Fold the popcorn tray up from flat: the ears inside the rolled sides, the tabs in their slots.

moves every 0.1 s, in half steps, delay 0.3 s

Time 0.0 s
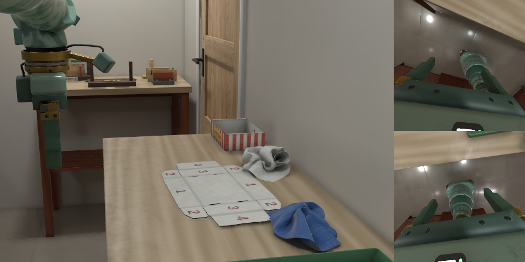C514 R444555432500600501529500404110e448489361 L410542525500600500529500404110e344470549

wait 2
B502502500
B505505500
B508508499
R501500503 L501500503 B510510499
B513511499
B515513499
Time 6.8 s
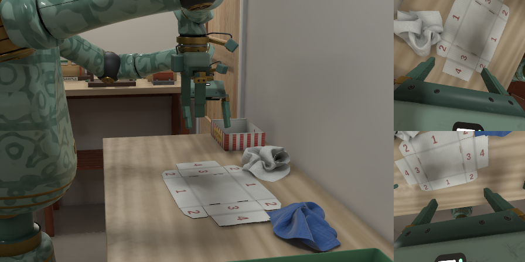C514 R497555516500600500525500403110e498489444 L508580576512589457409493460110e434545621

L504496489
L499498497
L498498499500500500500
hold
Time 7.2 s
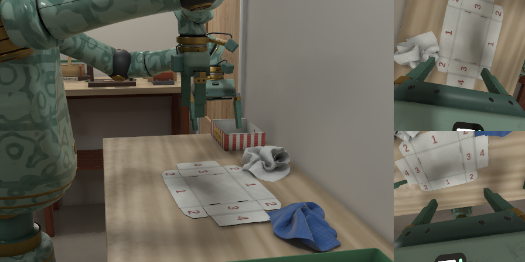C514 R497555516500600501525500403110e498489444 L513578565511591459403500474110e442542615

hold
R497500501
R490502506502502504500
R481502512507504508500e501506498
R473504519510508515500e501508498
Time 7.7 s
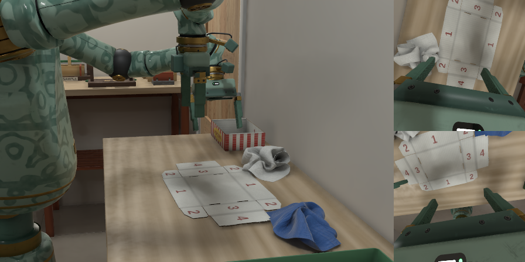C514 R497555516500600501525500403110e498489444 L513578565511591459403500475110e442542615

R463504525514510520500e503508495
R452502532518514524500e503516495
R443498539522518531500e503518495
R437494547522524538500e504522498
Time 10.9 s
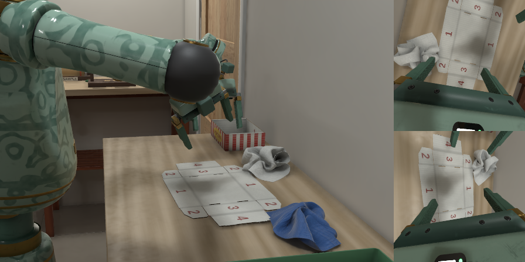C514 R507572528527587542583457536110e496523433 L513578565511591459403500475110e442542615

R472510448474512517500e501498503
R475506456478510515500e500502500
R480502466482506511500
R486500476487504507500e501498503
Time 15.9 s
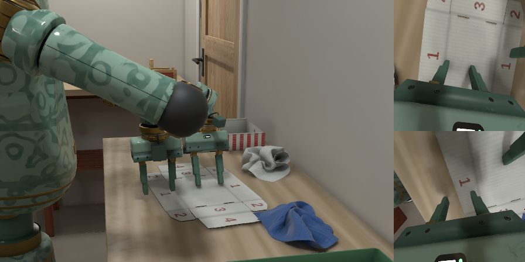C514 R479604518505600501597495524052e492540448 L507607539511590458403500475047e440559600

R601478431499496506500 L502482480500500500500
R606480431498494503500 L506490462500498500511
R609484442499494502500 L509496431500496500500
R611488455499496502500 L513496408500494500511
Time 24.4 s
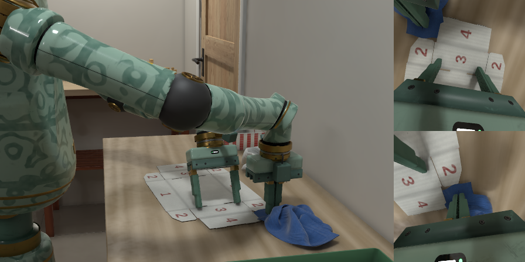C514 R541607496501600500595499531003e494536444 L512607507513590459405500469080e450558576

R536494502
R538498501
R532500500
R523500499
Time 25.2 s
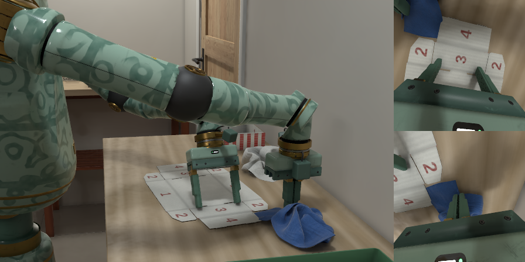C514 R551606496500600500595500531003e495535454 L512607507513590459405500469080e450558576

R503502499
hold
R503502499
hold
hold
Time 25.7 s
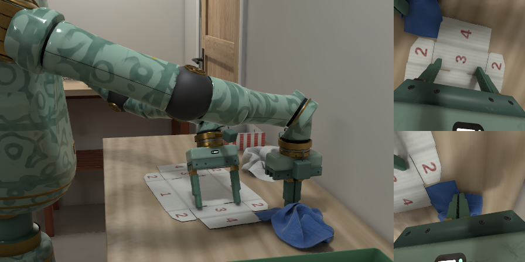C514 R551606496500600500595500530003e495535454 L512607507513590459405500469080e450558576

R497500498502498501521
R491500500502496501540
R481498501500496500539
R469498503500498500512
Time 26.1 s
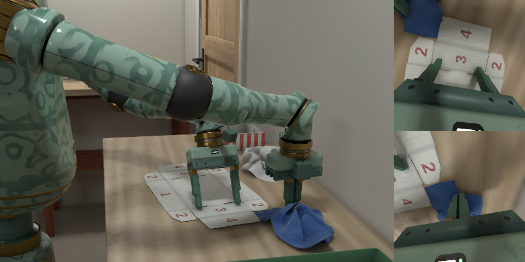C514 R551606496500600500595500531003e495535454 L512607507513590459405500469080e450558576

R462500506
R466504508
R477510508
R487514502
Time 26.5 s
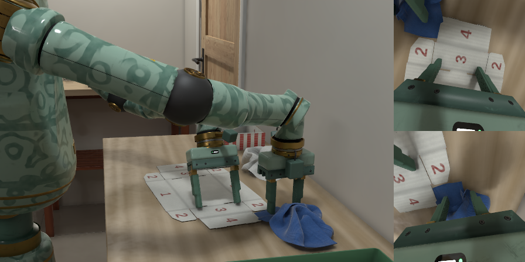C514 R546606497500600501595500533050e495535449 L512607507513590459405500469080e450558576

R494516499
R498514499500500500490
hold
hold
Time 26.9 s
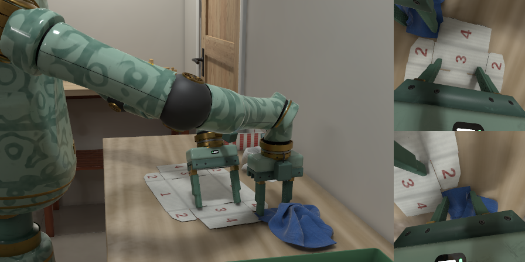C514 R542608498500600500595500533050e494537446 L512607507513590459405500469080e450558576

R499512497
R499512497500500504490
R501512498500500504490
R501512498499500502496
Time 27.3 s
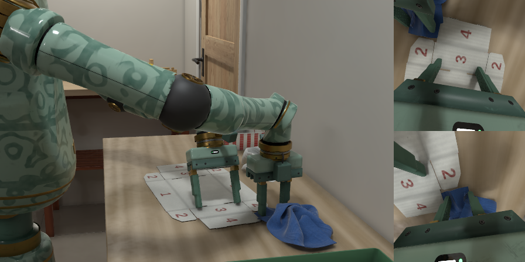C514 R542608498501600500595498533041e494537446 L512607507513590459405500469080e450558576

hold
R499512497501500503490
R499512497501500503490
R499512497499500502495
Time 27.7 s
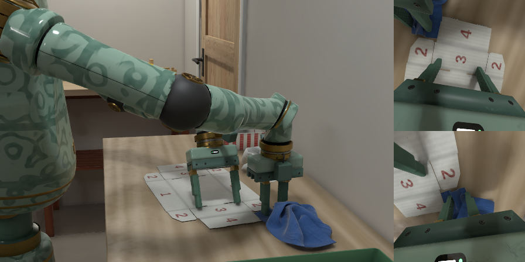C514 R542608498501600500594499533028e494537446 L512607507513590459405500469080e450558576

hold
hold
hold
R499512497501500503493
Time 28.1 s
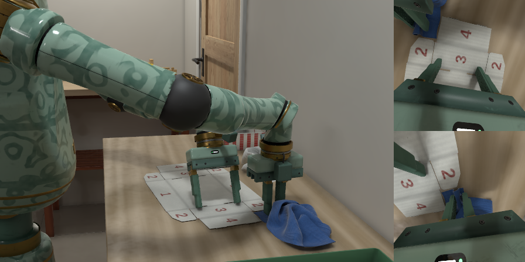C514 R542608498501600500594499533015e494537446 L512607507513590459405500469080e450558576

R501512498501500503493
R501514498499500502495
R501512498499500502495
hold
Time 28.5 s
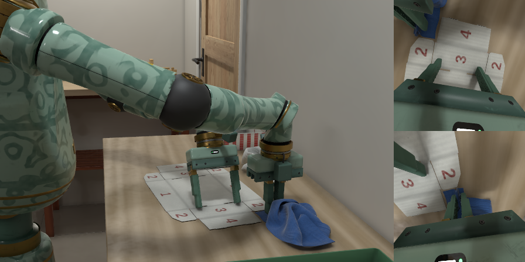C514 R542608498500600501594499533010e494537446 L512607507513590459405500469080e450558576

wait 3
R504512498
R507510499
R513506498
R523502499
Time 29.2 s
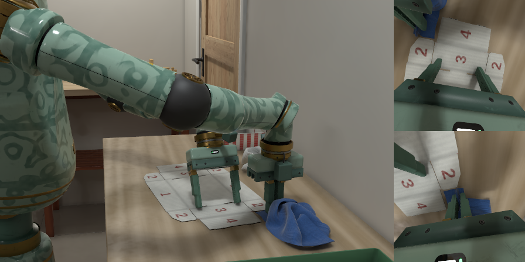C514 R542608498500600500594500533007e494537447 L512607507513590459405500469080e450558576

R532500500
R531500502
R524500502
R513500501501500498500
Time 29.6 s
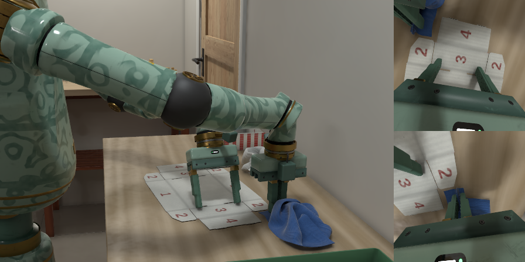C514 R544607498500600500594500533007e494537449 L512607507513590459405500469080e450558576

hold
hold
R503502499500500500519 L499498502
R501500503500500500531 L497484505500500500496
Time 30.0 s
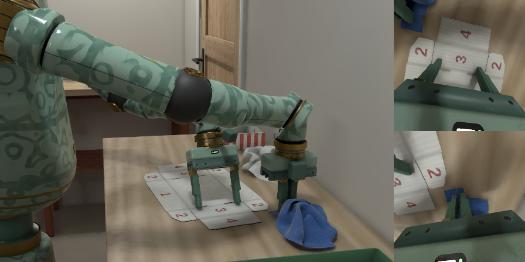C514 R549607498500600500594500533007e494536454 L512607507513590459405500469080e450558576

R497492510 L498480515
R491486516 L496488532500500500491
R485480519 L493498558
R478476519500500500506 L492502576500498500490
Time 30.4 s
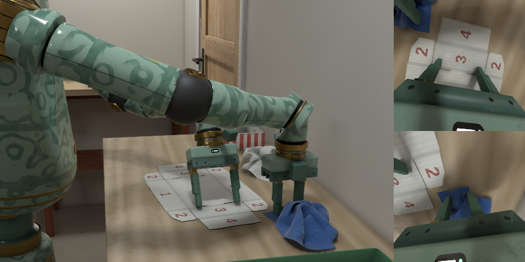C514 R549607498500600500594500533038e494536454 L511606507513591460405500469076e450558577

R460470521 L491500585
R437468526 L490500586500500500493
R412480526500500500500e501492457 L489502584
R392494524501500498504 L492504576
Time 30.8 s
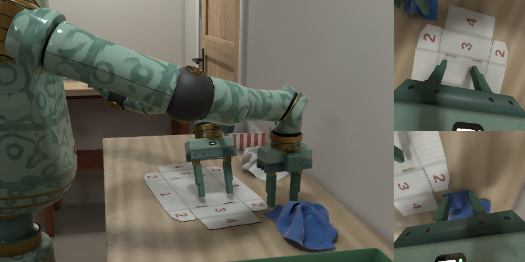C514 R547603502500600500594500533044e495535453 L510605518513591460405500469057e447558586

R384502522 L494512552
R381504520501500498500 L497516526500498500500e485508506
R379504519 L500516509
R381504520500500500503 L499512502500500500497
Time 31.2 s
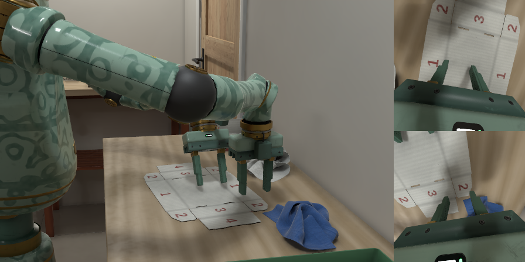C514 R530599508502600501594498533048e495534444 L509605536514590460405500469050e441558599

R382506521500500500500 L498510499
R387508521503500499500
R406518516 L500510500502500501500
R430528511500500500500
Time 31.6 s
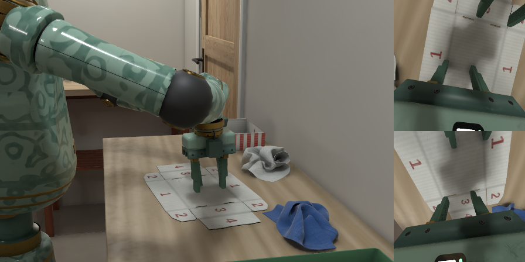C514 R505599512504600501594496533051e494535441 L508607539514590459405500468049e439559600

R461536508
R486536504
R497528501
R500516500
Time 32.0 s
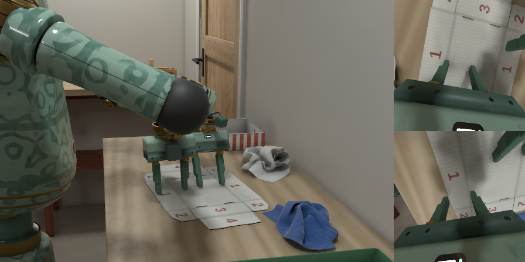C514 R484603516505600502594494533051e493539444 L508607539514590459405500468048e439559600

hold
hold
R509506505 L498516499
R517504510 L499520497
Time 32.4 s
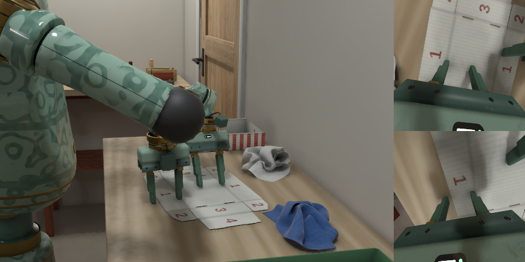C514 R483608516505600502594495533051e491542445 L508607539514590459405500468048e439559600

R522504510 L499522497
R518504508
R513502505
R511502504502502497500
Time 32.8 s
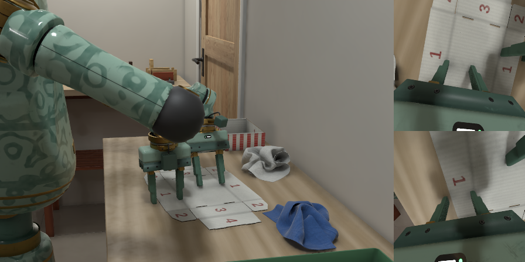C514 R484608517504600501594496533052e491542446 L508607539514590459405500468047e439559600

R510498503
R510496503
R503494502
R498496499
R497502498
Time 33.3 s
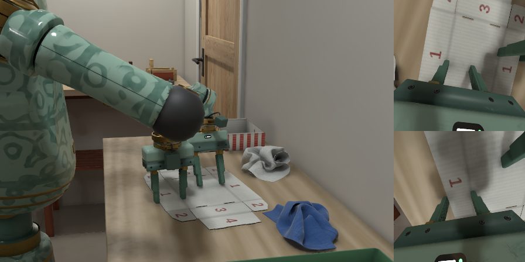C514 R485608517504600501594496533052e492542446 L508607539514590459405500468047e439559600

R497508498
R506506501
R514504503
R516504504
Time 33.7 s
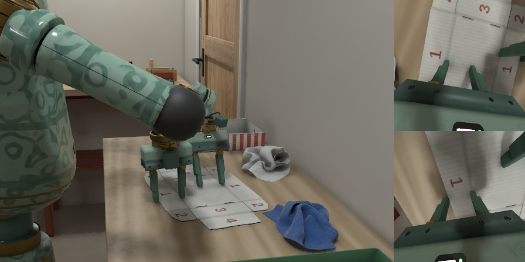C514 R484608517505600502594495532051e492542446 L508607539514590459405500468047e439559600

R514502503
R512498502
R512494502
R511488504 L499522497
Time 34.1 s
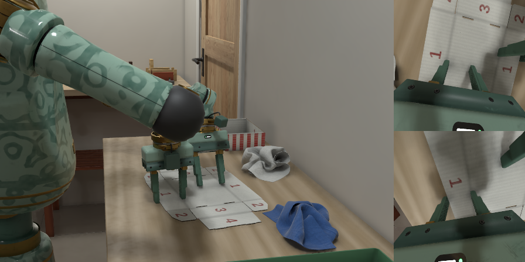C514 R485608517504600502594496533052e492542446 L508607539514590459405500468047e439559600

R511482504
R516476504
R518474505
R521472507
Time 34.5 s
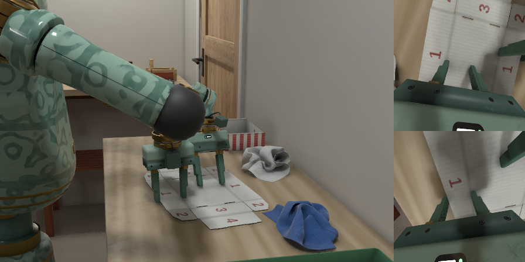C514 R485607517504600502594496533052e492541446 L508607539514590459405500468047e439559600

R525472509
R526476510
R531482511
R537490512e502500505
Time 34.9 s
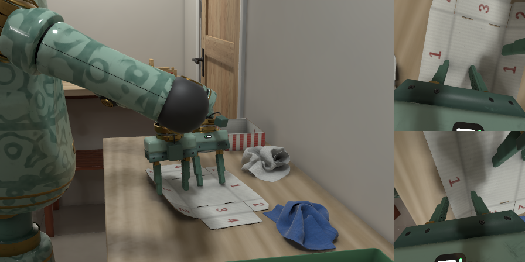C514 R487602518504600502594496533053e493538446 L509607539514590459405500468047e439559600

R545496514
R547504515
R547506515
R544512516
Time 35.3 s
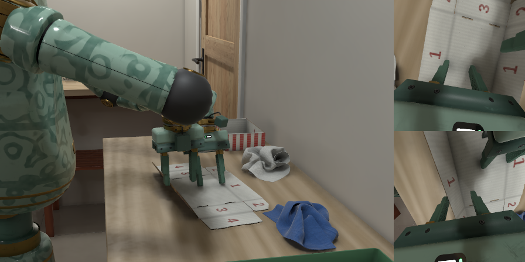C514 R491598520504600502594496533052e495535447 L509607539514590459405500468047e439559600

R542516515
R537520512
R529520510
R518514505
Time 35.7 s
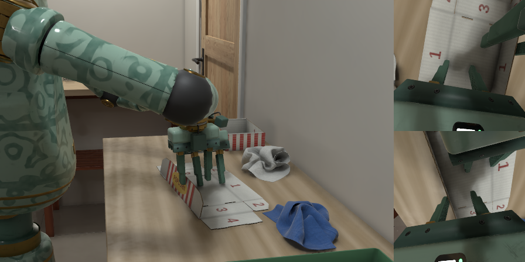C514 R500599523504600502594495532051e494536450 L509607539514590459405500468047e440559600

hold
R511504501
hold
hold
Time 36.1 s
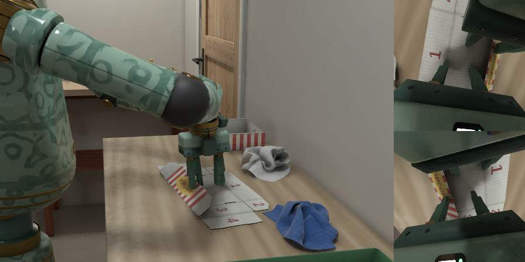C514 R505602524504600502594496533052e494538453 L509607539514590459405500468047e440559600

hold
hold
hold
hold
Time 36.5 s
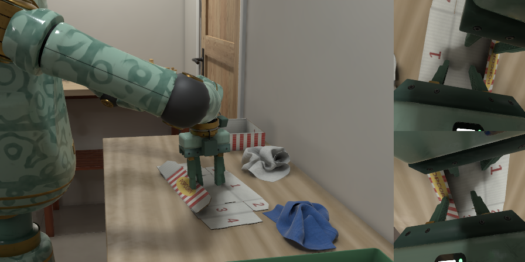C514 R506602524504600502594496533052e494538453 L509607539514590459405500468047e440559600

hold
hold
R506490501
R506476501
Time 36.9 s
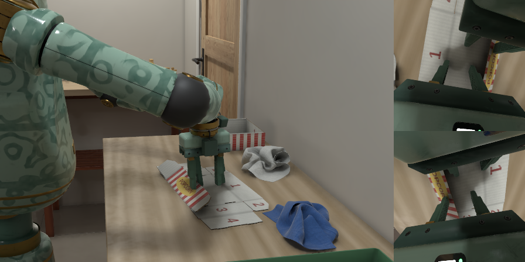C514 R506602524504600502594496532052e494538453 L509607539514590459405500468047e440559600

R506464501
R506460501
R519474506499500502500
R539494513496500507500 L499518497
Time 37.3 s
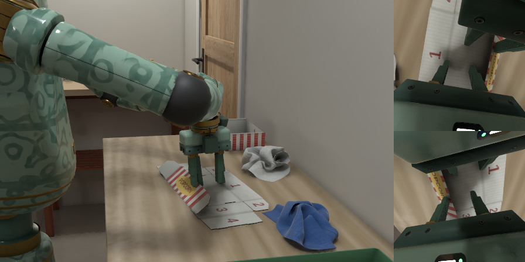C514 R506600525505600502594495532051e494536453 L509607539514590459405500468047e439559600

R567504524496500511500 L498502499
R588510531496500511500 L493486501502500501497
R585528532497498510500 L472482493500500500500
R568546527 L447488484500500500495
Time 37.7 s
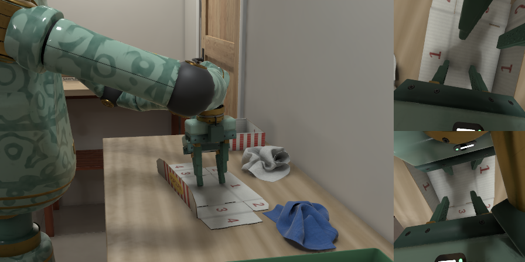C514 R510595526503600501595497532051e496533455 L509607539514590459405500468047e440559600

R542556515500500500500 L434496479500500500500
R521554507 L439498477
R510538503 L462508486
R503522502 L485518494
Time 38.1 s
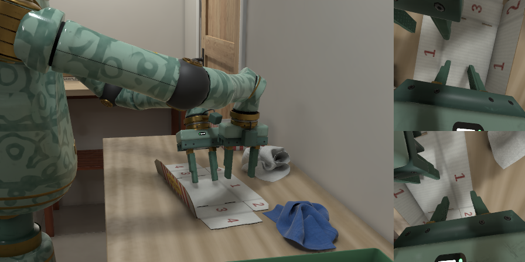C514 R527601532494600499594506533051e492534473 L503605538514591460405500468041e437560603

R500510500 L499520497
L502518497
hold
hold
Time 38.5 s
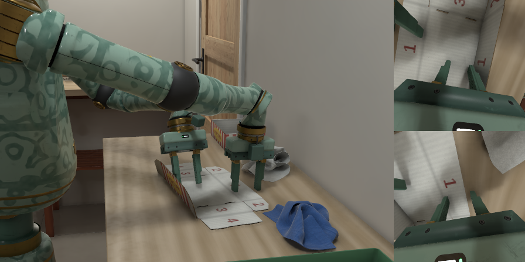C514 R530608533495600499594505533050e488536480 L494607535514591460405500468041e432562605

R489506496 L502516501
R479504493 L503520499
R477504492
R485504494 L503522499
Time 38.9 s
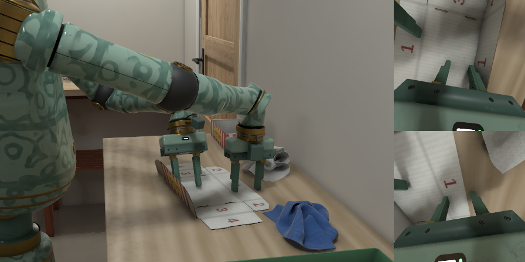C514 R530608533496600499594504533051e489536479 L494607535514590460405500468041e432562604

R490504497
R490502497
R490500497
R494496499
